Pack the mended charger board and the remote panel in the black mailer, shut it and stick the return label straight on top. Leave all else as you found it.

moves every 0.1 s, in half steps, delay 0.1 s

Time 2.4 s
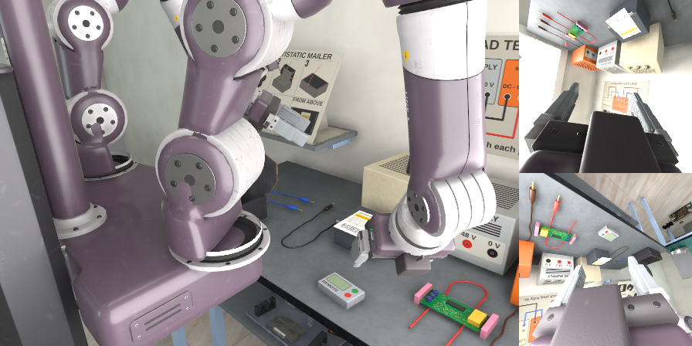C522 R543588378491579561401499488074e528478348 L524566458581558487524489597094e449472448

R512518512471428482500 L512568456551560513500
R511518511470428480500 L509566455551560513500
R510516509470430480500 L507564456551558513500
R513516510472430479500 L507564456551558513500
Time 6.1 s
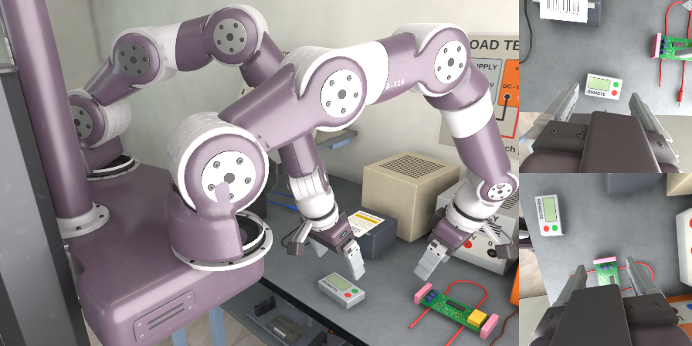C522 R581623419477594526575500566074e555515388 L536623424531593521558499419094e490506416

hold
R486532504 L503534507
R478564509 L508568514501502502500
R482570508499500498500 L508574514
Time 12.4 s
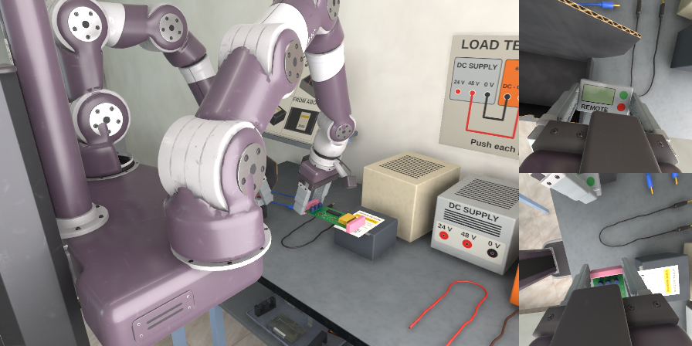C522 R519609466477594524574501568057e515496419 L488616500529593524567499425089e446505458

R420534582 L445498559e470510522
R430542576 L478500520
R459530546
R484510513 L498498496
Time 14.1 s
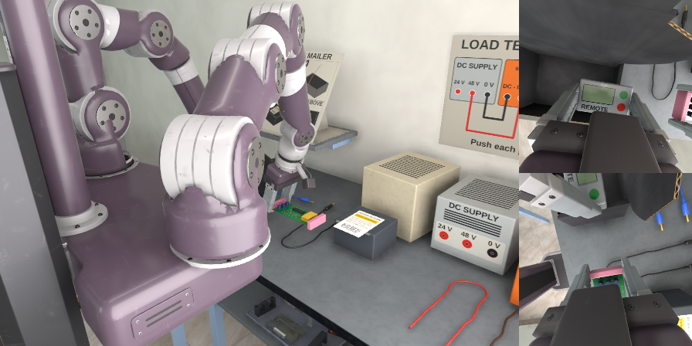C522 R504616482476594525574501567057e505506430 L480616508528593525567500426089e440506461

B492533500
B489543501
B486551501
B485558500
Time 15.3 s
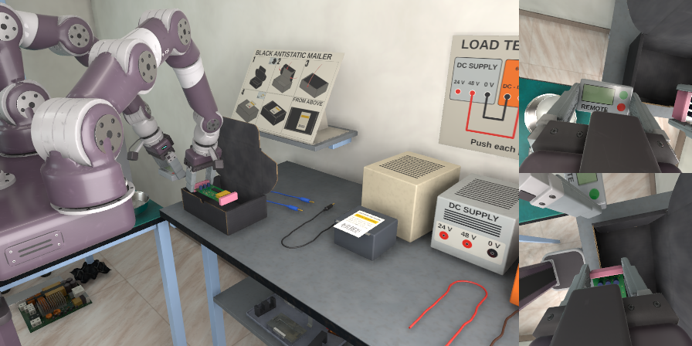C522 R445616520477594525574500567057e448506468 L421616546528593525567499426089e383506498

B494523501
B497511500
hold
hold
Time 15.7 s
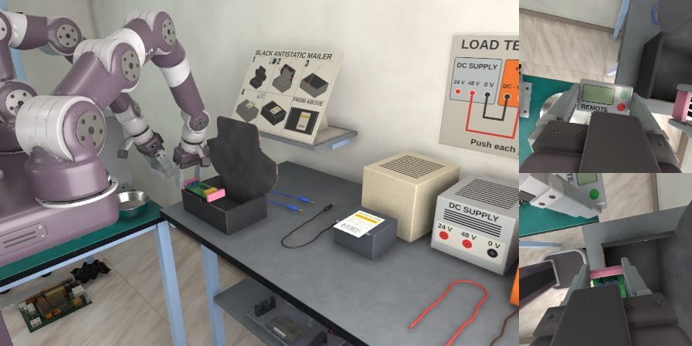C522 R440616524477594525574500568057e442506471 L416616550528593525567500426089e377506502

hold
hold
hold
hold
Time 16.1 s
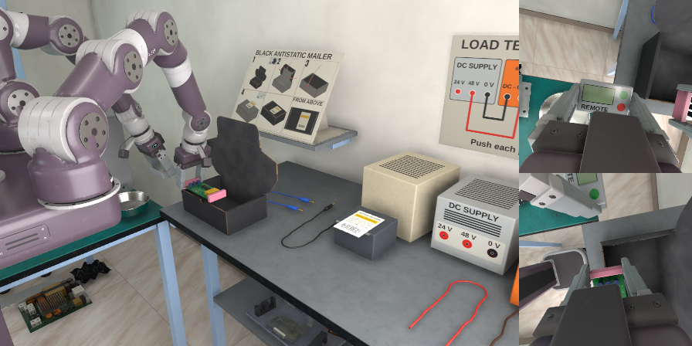C522 R440616523477594525574500568057e442506471 L416616550528593525567500426089e377506502

hold
hold
R536510528
R566526557502502499500
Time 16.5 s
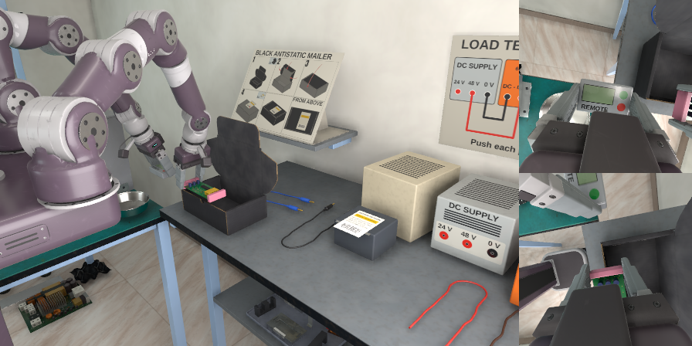C522 R443617526477594525574501568057e444508472 L416616549528593525567500426089e377506502

R554556544
R525580518
R504582500
R498568496
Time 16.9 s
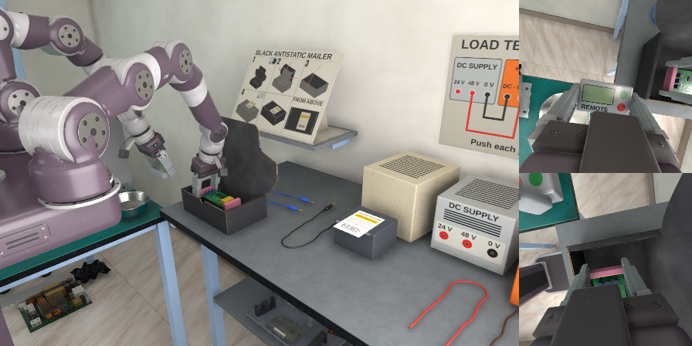C522 R450632532477594525574501567057e448525476 L416616550528593525567500426089e377506502

R498550496
R499536498
R501518497
hold
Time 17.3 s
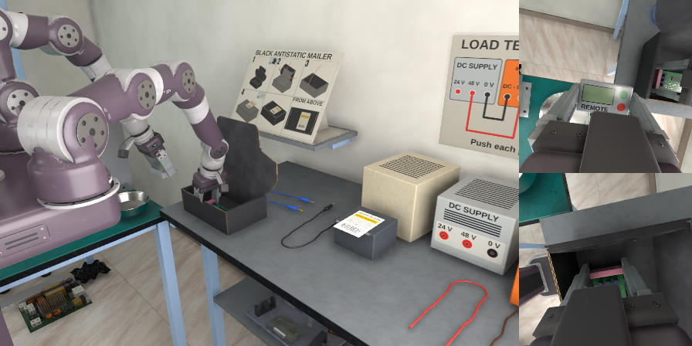C522 R450640532477594525574500567057e448533476 L416616550528593525567500426089e377506502

R498498496
hold
hold
hold
R499500498500500500511
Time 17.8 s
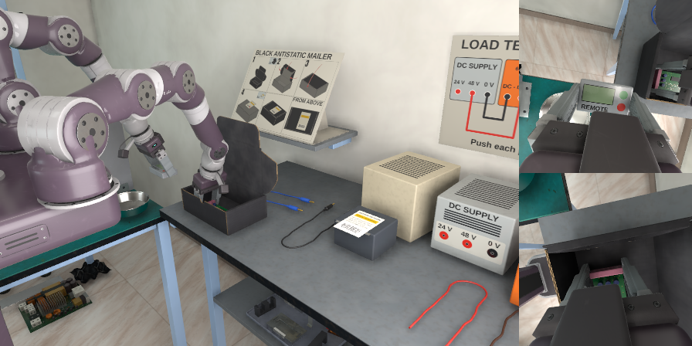C522 R450640532477594526574500567057e448533476 L416616550528593525567500426089e377506502

hold
hold
hold
R501482497
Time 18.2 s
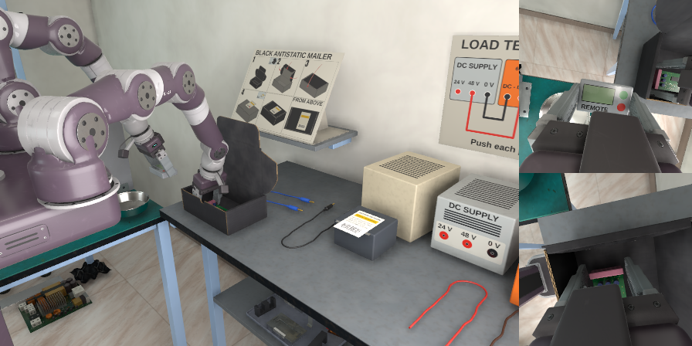C522 R450641532477594525574500567068e448533476 L416616550528593525567500426089e377506502

R502454495
R506422493
R508394488
R524392470500500504500 L527498486
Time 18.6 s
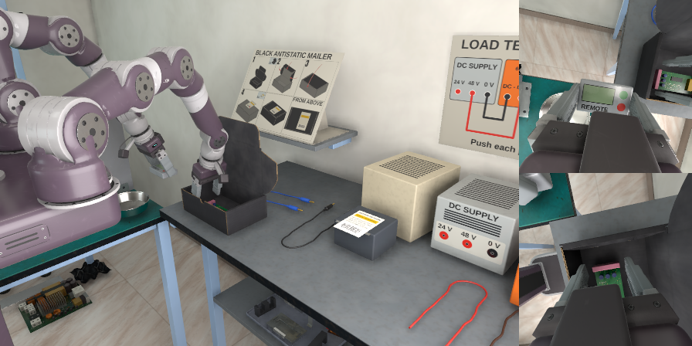C522 R451626531477594526574499567068e448519474 L416616550528593525567500426089e377506502

R553414445498498512500 L575498468
R575438427499498518500 L615500453
R587452419502498521500 L630502449
R589458418506498519500 L628502449
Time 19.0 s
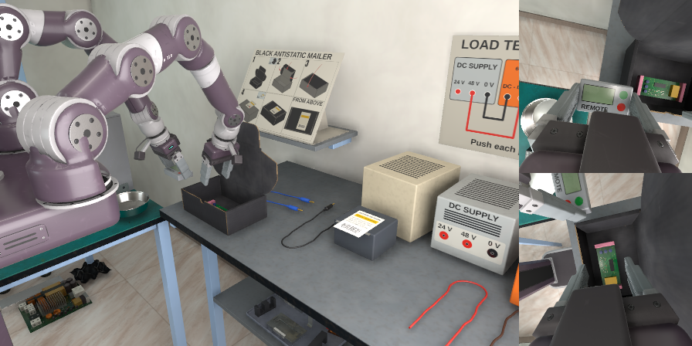C522 R465611518468591527574507567068e460507464 L436617542527593526568501426089e396502506

R585458420510500518500 L625500451
R574462425513500516500 L611498455
R563468438514502513500 L593498463
R556474448515502509500 L581496470
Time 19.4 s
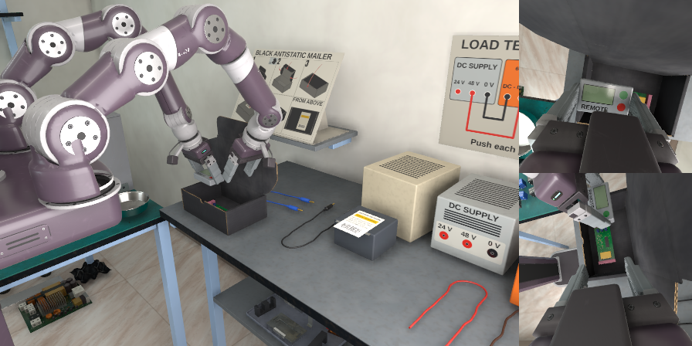C522 R481603504458583535573509568068e473504451 L459618534527593526568501426089e417501504

R555474450516502506500 L571498474
R569468447520502507500 L544498481
R585464450524502505500
R595472494519502503500
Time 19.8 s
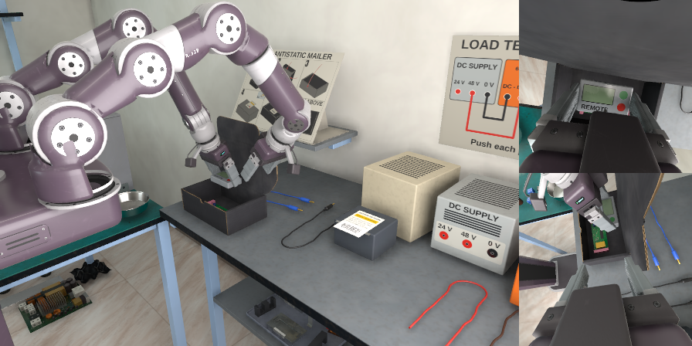C522 R497597494455575548574502567068e482505440 L469618530527593526567501426089e422504501

R592486541
R556496544
R516500522
R497500503502502499500
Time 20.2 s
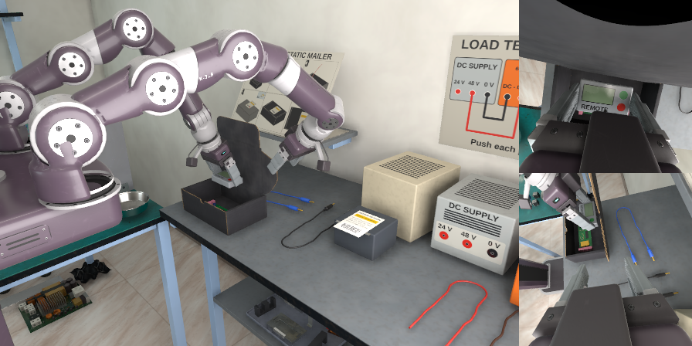C522 R510596500454573550574501567068e487516441 L470618530527593525567500426089e422504501

hold
R497498499
hold
hold
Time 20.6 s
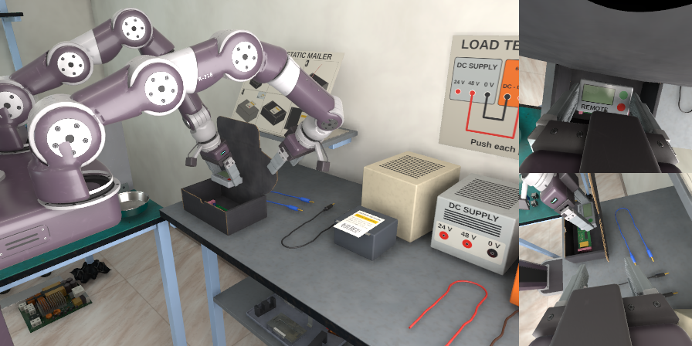C522 R510596500454573551575500567068e487516441 L470618530528593526567500426089e422504501

R496496502
R494496502 L492500501
hold
hold
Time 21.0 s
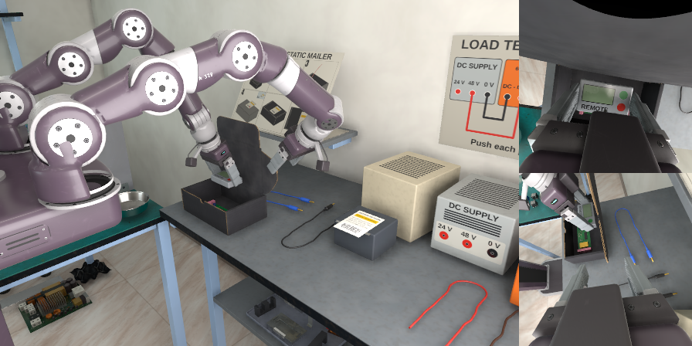C522 R509596500454573551575500567068e486516441 L469618530527593526567500426089e422504501

R496498500
hold
L498510501
L503542507
L506568513
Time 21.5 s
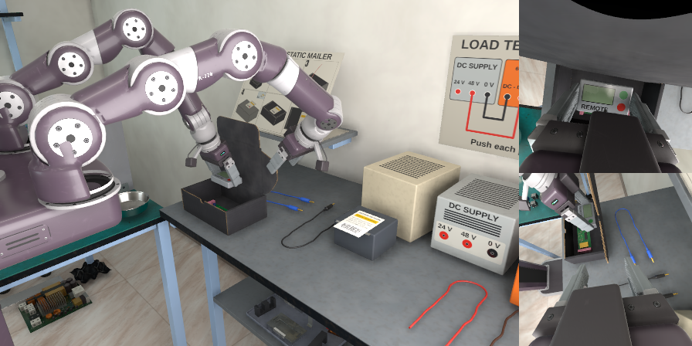C522 R509596500454573551575500567068e486516441 L469620531527593526567500426089e423507502

L508574514
L507564510
L504550505
L501540502
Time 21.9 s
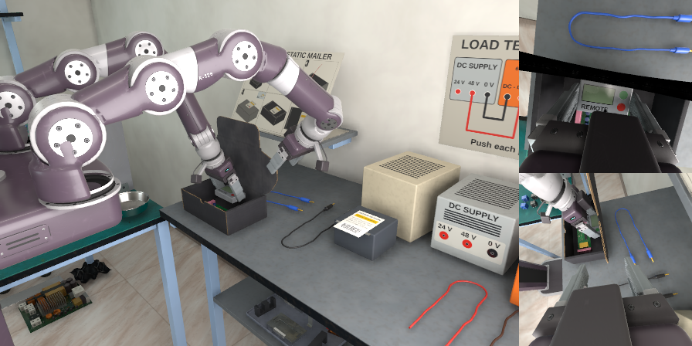C522 R509596500454573551575500567068e486516441 L471635533527593525567501426089e427520505

L498532501
L498522501
L497510499
hold
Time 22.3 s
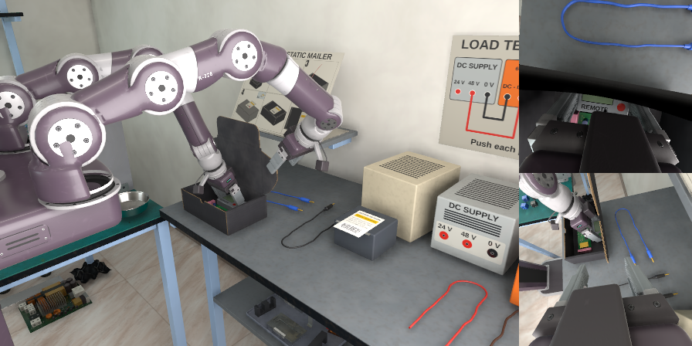C522 R509596500454573551575500567068e486516441 L472641534528593525567500426089e427526505

hold
L493502499500500500510
hold
L496498500
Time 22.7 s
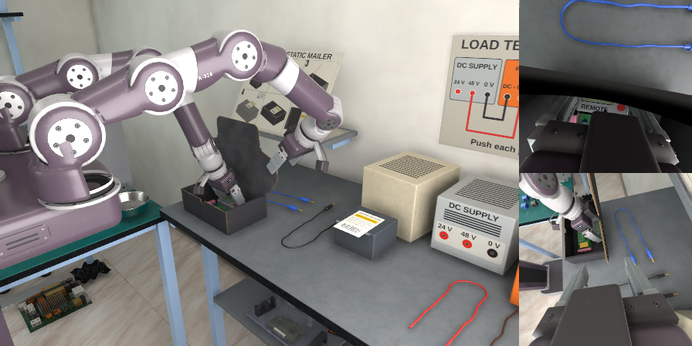C522 R509596500454573551575500567068e486516441 L471642533528593525568500426094e427526505

hold
L497488499
L495464498
L492432497
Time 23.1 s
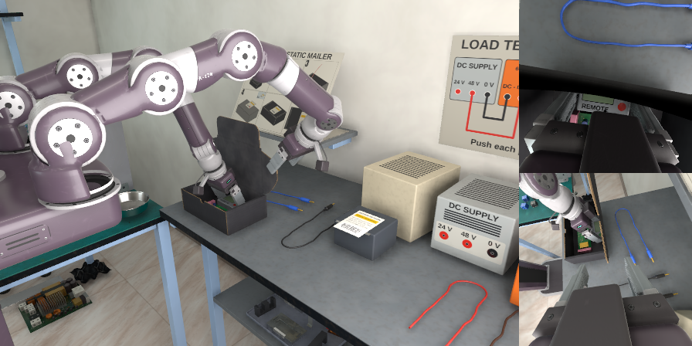C522 R509596500454573551575500567068e486516441 L472640534528593525567500426094e427523505

L485402491500502500500
L477396492508506503500
L467422505525518507500
L460450517537530510500
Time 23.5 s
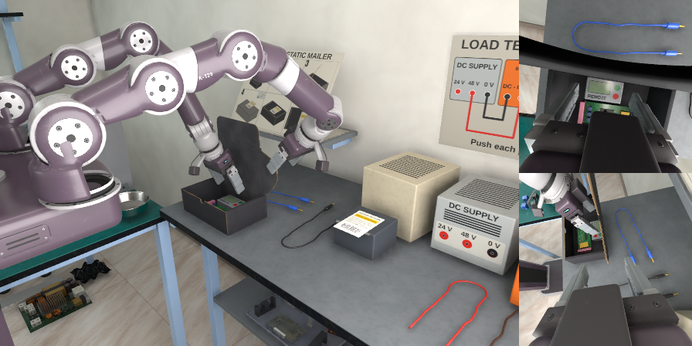C522 R509596500454573551574500567068e486516441 L469621533528592529565504424094e422505502

Re502504504 L462466523534534503500e471480493
L464474522525536493500
L461478521519536490500
L463478520511536485500
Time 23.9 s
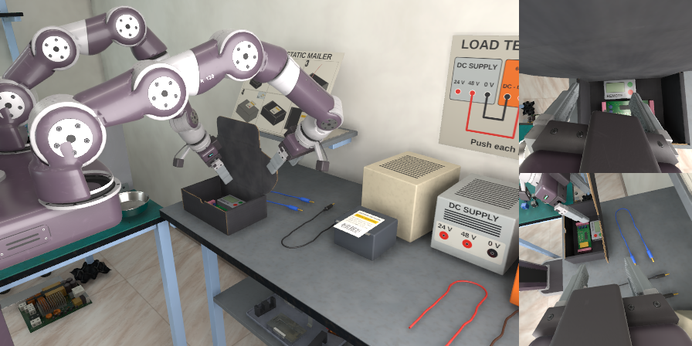C522 R509596500454573551574500567068e487516441 L462614538537584540544523413094e414501502

L463478520499534478500
L460478519489534474500
L458476518484534472500
L451472519478540468500
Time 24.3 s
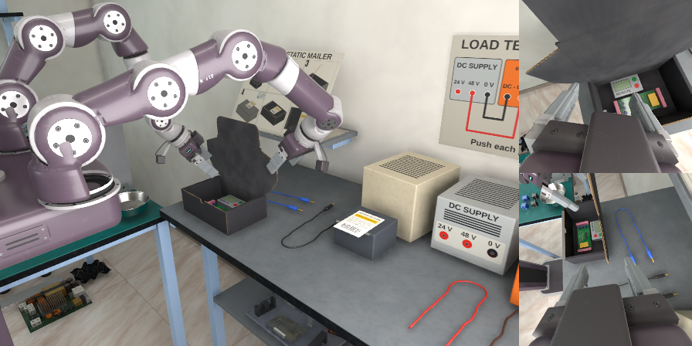C522 R509596500454573551575500567068e487516441 L454609542559576527524516404094e402499514

L445468519474546465500
L437466520476556469500
L431466521483566477500
L428470520496574491500
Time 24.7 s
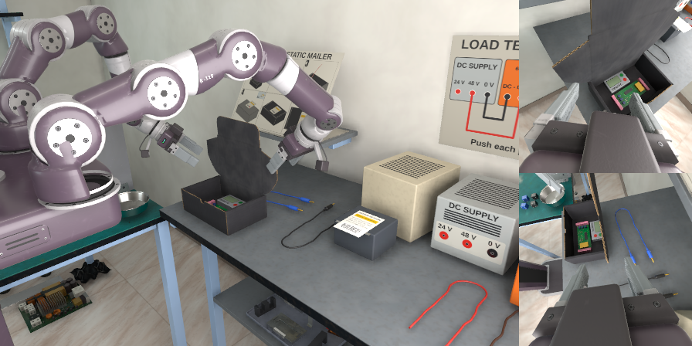C522 R509596500454573551575500567068e487516441 L443602546578561491490498401094e384502532

L432476520508576503500
L446482525515572515500
L460486534520568522500
L503490558517552519500
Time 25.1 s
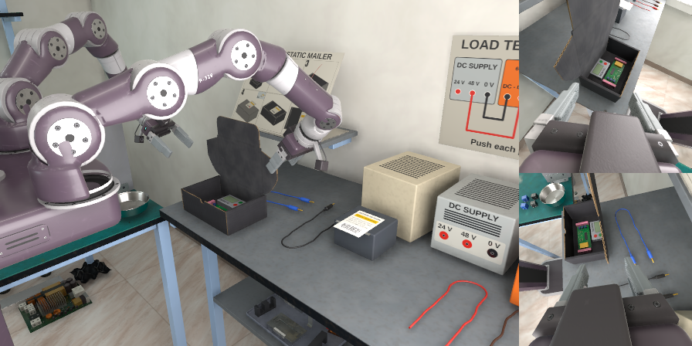C522 R509596500454573551575500567068e486516441 L430597550561566456441500419094e380504538

L551494578512530512500
L578498582507512506500
L585498577
L569498555
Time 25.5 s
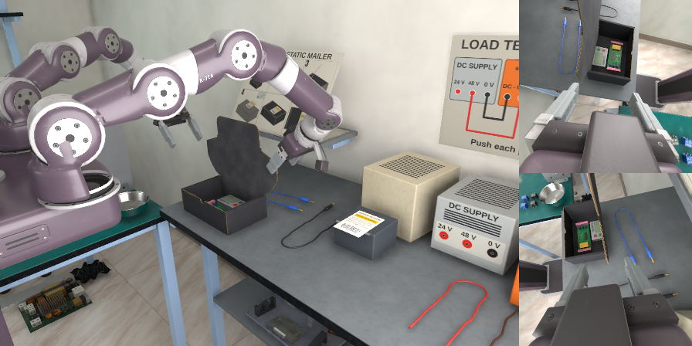C522 R509596501454573551575500567068e486516441 L440597566545573449426498433094e389523542

L536498524
hold
L504496498
L502496499501500497500
